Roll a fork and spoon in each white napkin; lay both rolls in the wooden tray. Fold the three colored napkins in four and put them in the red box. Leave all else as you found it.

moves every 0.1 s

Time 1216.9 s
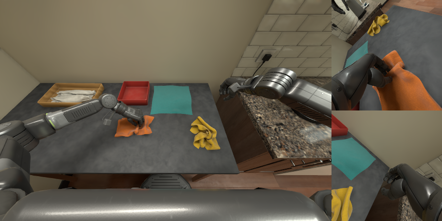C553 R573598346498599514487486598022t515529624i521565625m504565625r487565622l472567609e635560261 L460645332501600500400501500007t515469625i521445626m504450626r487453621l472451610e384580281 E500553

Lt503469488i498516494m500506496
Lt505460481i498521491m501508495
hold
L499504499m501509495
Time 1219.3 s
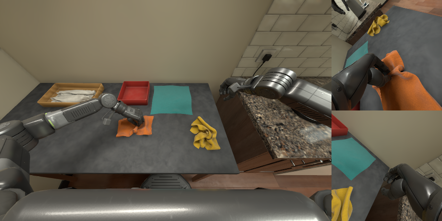C553 R573598346498599514487486598022t515529624i521565625m504565625r487565622l472567609e635560261 L460644332500600500400500500000t513464624i520450625m504449625r487453621l472451609e384580280 E500553

L500483499m501511495
L500480500
L500479500
L499477500t506463482
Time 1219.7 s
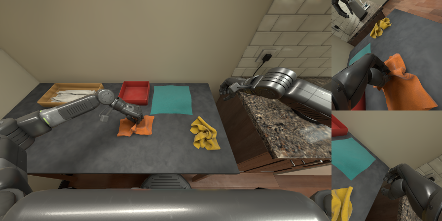C553 R573598346498599514487486598022t515529624i521565625m504565625r487565622l472567609e635560261 L460638332500600500400500500000t513463624i520450625m502450625r487453621l472451609e383577281 E500553

L499475500
L499474500
L499473500i499519491
L499473500
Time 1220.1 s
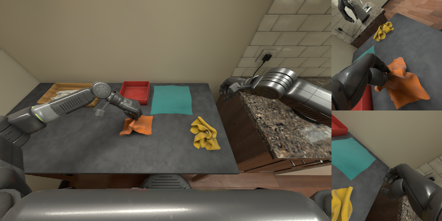C553 R573598346498599514487486598022t515529624i521565625m504565625r487565622l472567609e635560261 L460627332500600500400500500000t513463625i520450625m501450625r487453621l472451609e382574281 E500553

L498472500
L498473500
L498474501m503510495e498488502
L498477501e498488502
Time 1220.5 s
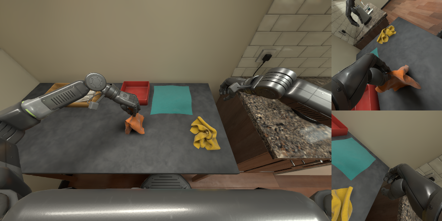C553 R573598346498599514487486598022t515529624i521565625m504565625r487565622l472567609e635560261 L460617332500600500400500500000t514461624i522449626m502451625r487453621l472451609e381570281 E500553

L498478501
L498480500
L498481501
L498482501
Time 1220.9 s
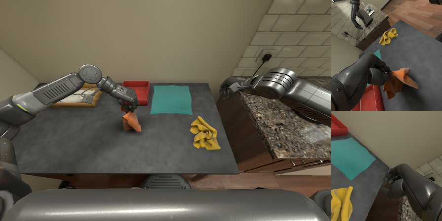C553 R573598346498599514487486598022t515529624i521565625m504565625r487565622l472567609e635560261 L459610333500600500400500500000t514461624i522449626m502451625r487453621l472451609e380566282 E500553

L498485501
L498490500
hold
hold
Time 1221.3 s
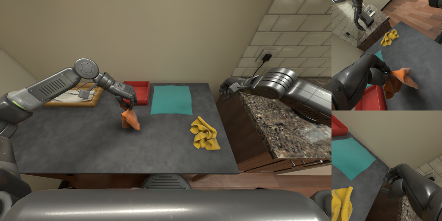C553 R573598346498599514487486598022t515529624i521565625m504565625r487565622l472567609e635560261 L458605333500600500400500500000t514461624i522449626m502451625r487453621l472451609e380565282 E500553

hold
hold
hold
hold
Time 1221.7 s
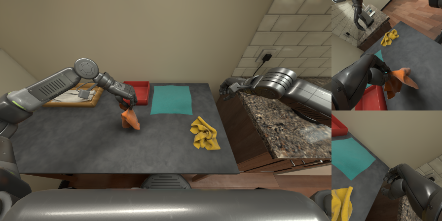C553 R573598346498599514487486598022t515529624i521565625m504565625r487565622l472567609e635560261 L458605333500600500400500500000t514461624i522449626m502451625r487453621l472451609e380565282 E500553

hold
hold
hold
hold
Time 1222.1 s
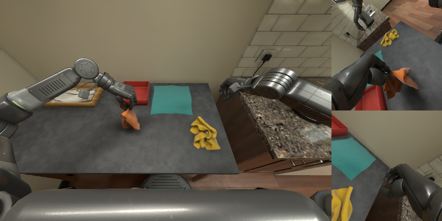C553 R573598346498599514487486598022t515529624i521565625m504565625r487565622l472567609e635560261 L458605333500600500400500500000t514461624i522449626m502451625r487453621l472451609e380565282 E500553

hold
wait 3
L499499499500496499500
L498499498500492499500
L497500498501489499500
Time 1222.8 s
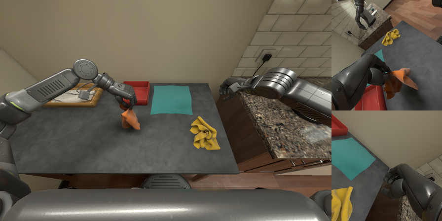C553 R573598346498599514487486598022t515529624i521565625m504565625r487565622l472567609e635560261 L458605333501600500400501495000t514461624i522449626m502451625r487453621l472451609e379565281 E500553

L496500497501488500500
L496500497501488500500
L496499498500487499500
L497500498501486499500
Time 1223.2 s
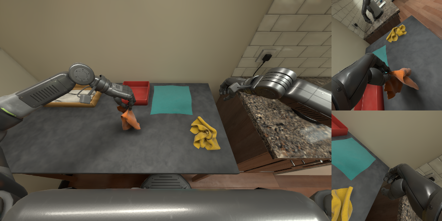C553 R573598346498599514487486598022t515529624i521565625m504565625r487565622l472567609e635560261 L457605333501600501402501481000t514461624i522449626m502451625r487453621l472451609e377564277 E500553

L496500498501486499500
L496500497501485499500
L495500497500484499500
L495500497501483500500
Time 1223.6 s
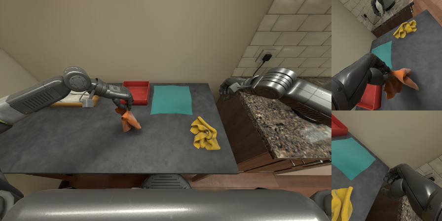C553 R573598346498599514487486598022t515529624i521565625m504565625r487565622l472567609e635560261 L455606332502600502409503459000t514461624i522449626m502451625r487453621l472451609e374563272 E500553

L496500497501482500500
L496500497501481499500
L495500497501481499500
L494500497501480499500
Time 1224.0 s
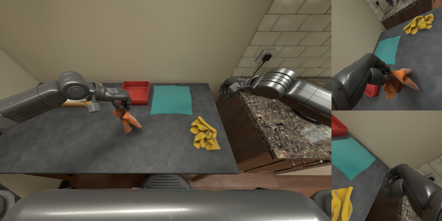C553 R573598346498599514487486598022t515529624i521565625m504565625r487565622l472567609e635560261 L454606331502600504422504438000t514461624i522449626m502451625r487453621l472451609e371562267 E500553

L495500497500480499500e496495493
L495500498500480499500
L495500498501481500500
L495500498501481500500
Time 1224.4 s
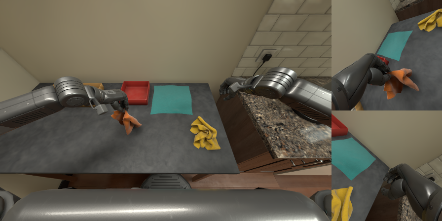C553 R573598346498599514487486598022t515529624i521565625m504565625r487565622l472567609e635560261 L452606330502600505441505419000t514460624i522449626m502451625r487453621l472451609e370561265 E500553

L496500497501481499500t505466482
L496500498501482499500i497521490
L496500498501483499500
L496500498500484499500
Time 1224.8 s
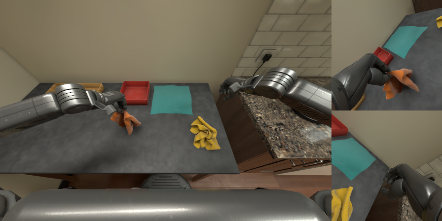C553 R573598346498599514487486598022t515529624i521565625m504565625r487565622l472567609e635560261 L450606330502600507460507408000t514460624i521449626m502451625r487453621l472451609e371562265 E500553

L496500498500485499500
L497501498500486500500
L497501498501487500500
L497500498501487500500
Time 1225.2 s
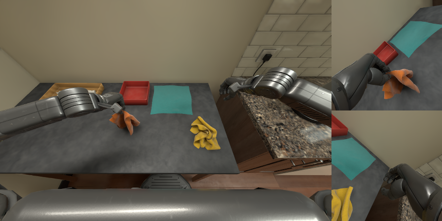C553 R573598346498599514487486598022t515529624i521565625m504565625r487565622l472567609e635560261 L448607329501600508482508402000t514460624i521448626m502451625r487453621l472451609e372564267 E500553

L497500498500488500500
L497500498500489500500
L497500498500490500500
L498499499500493500500m503510495
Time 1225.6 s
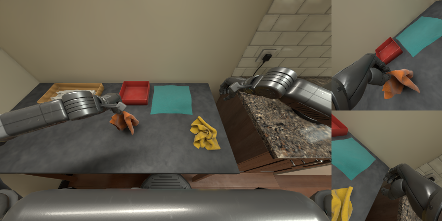C553 R573598346498599514487486598022t515529624i521565625m504565625r487565622l472567609e635560261 L447607328500600508498508400000t514460624i521448626m502451625r487453621l472451609e373565269 E500553

hold
hold
hold
hold
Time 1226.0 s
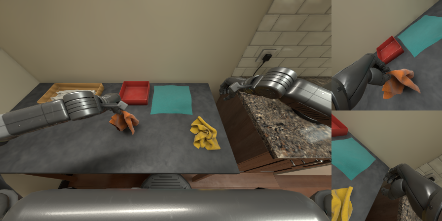C553 R573598346498599514487486598022t515529624i521565625m504565625r487565622l472567609e635560261 L447607328500600508500508400000t514460624i521448626m502451626r487453621l472451609e373566270 E500553

hold
hold
hold
hold
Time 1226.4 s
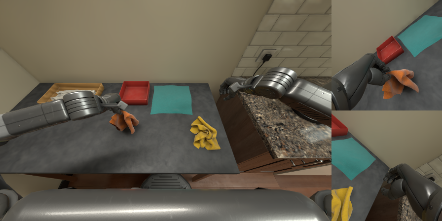C553 R573598346498599514487486598022t515529624i521565625m504565625r487565622l472567609e635560261 L447607328500600508500508400000t514460624i521448626m502451626r487453621l472451609e373566270 E500553

hold
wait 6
L500504501
L500509502
L500512503499500500500
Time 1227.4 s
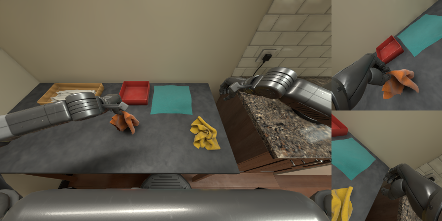C553 R573598346498599514487486598022t515529624i521565625m504565625r487565622l472567609e635560261 L447609329500600508500508400000t514460624i521448626m502451626r487453621l472451609e373566270 E500553

L500512503
L500511504499500499500
L500512504499500499500
L500512505498500500500
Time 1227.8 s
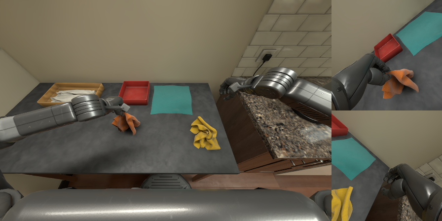C553 R573598346498599514487486598022t515529624i521565625m504565625r487565622l472567609e635560261 L447614330501600506500506400000t514460624i521448626m502451626r487453621l472451609e374568270 E500553

L500513506
L499513508499500500500
L499514508499500500500
L500515509498500500500
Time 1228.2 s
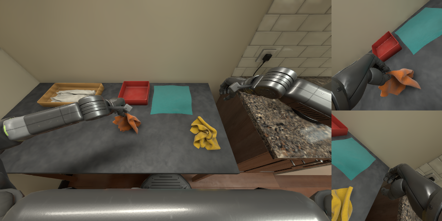C553 R573598346498599514487486598022t515529624i521565625m504565625r487565622l472567609e635560261 L447620334500600504500504400000t514460624i521448626m502451626r487453621l472451609e375571271 E500553

L500515511498500500500e504503506
L500514512
L499514513499500500500
L500515514498500500500
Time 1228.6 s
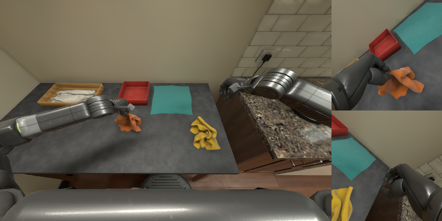C553 R573598346498599514487486598022t515529624i521565625m504565625r487565622l472567609e635560261 L447626339500600502500502400000t514460624i521448626m502451626r487453621l472451609e377573274 E500553

L500515515498500500500
L500515514
L499514514
L499514513500500500500
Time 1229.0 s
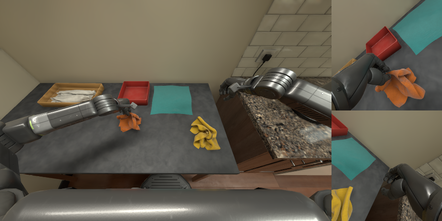C553 R573598346498599514487486598022t515529624i521565625m504565625r487565622l472567609e635560261 L447632344500600500500500400000t514460624i521448626m502451626r487453621l472451609e380576277 E500553

L500513513
L500512513
L500511514
L499509513
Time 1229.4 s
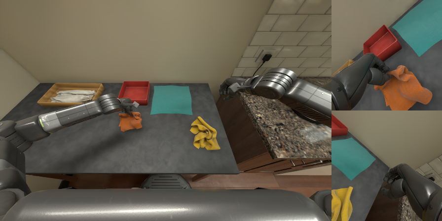C553 R573598346498599514487486598022t515529624i521565625m504565625r487565622l472567609e635560261 L447637350500600500500500400000t514460624i521448626m502451626r487453621l472451609e382578279 E500553

L500508512t505466482
L500506512
L500505512
L499504512
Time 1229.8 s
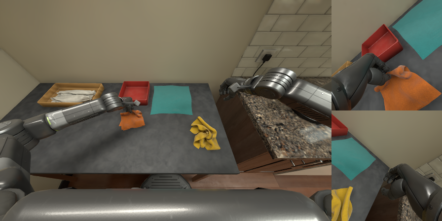C553 R573598346498599514487486598022t515529624i521565625m504565625r487565622l472567609e635560261 L447640355500600500500500400000t514460624i521448626m502451626r487453621l472451609e385580281 E500553

L499504511
L499503511e505499507
L500502510
L500501506
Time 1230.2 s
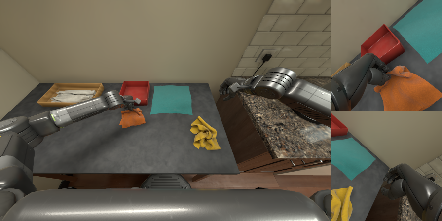C553 R573598346498599514487486598022t515529624i521565625m504565625r487565622l472567609e635560261 L447641359500600500500500400000t514460624i521448626m502451626r487453621l472451609e386580284 E500553

hold
hold
hold
L500494500500501500500
L500489500500502500500
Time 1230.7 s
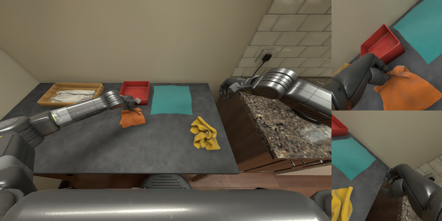C553 R573598346498599514487486598022t515529624i521565625m504565625r487565622l472567609e635560261 L447641359500600500500500400000t514460624i521448626m502451626r487453621l472451609e387580284 E500553

L500486501500503500500
L500486501500503500500
L500485503500503500500
L500485504500503500500
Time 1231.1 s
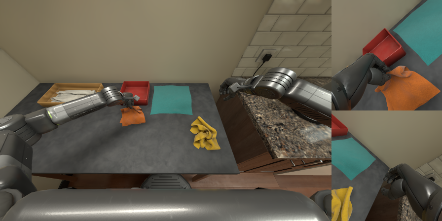C553 R573598346498599514487486598022t515529624i521565625m504565625r487565622l472567609e635560261 L447636360500600500496500400000t514460624i521448626m502451626r487453621l472451609e386577284 E500553

L500486504500504500500
L500485505500504500500
L500484507500504500500
L500484509500504500500
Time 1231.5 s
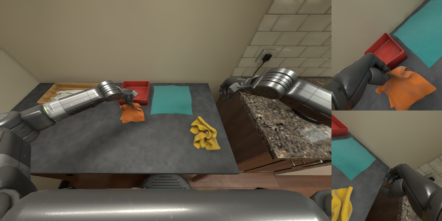C553 R573598346498599514487486598022t515529624i521565625m504565625r487565622l472567609e635560261 L447630362500600499491499400000t514460624i521448626m502451626r487453621l472451609e386575285 E500553

L500486512500505499500
L500488514501505499500
L500491515501504500500
L500494516502503500500
